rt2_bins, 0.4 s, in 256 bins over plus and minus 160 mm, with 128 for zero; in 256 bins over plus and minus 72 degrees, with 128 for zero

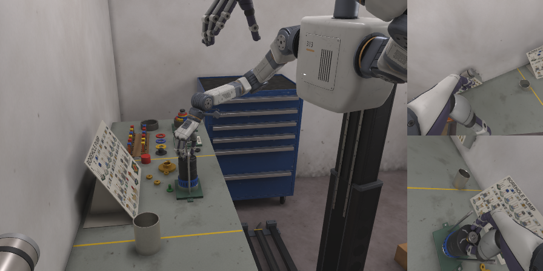R 460 -338 972, -1 -1 -100, 92 39 -1, 34, tips 15 22 124, 24 72 126, 6 71 125, -10 40 66, -21 40 59. L 530 190 1496, 0 0 -100, -100 0 0, 96, tips 15 12 123, 21 -106 124, 4 -106 125, -13 -107 122, -28 -104 102. Base. Camera 871 873 1589, -34 -86 -39, -93 37 -1

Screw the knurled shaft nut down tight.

0 128 127 128 128 128 199 162 128 128 128 128 128 128 128 128 128 128 128 128 128 128 128 128 128 128 128 128 128 0 128 128 128 128 128 128 128 128 128 128 128 128 128 128 128 128 128 128
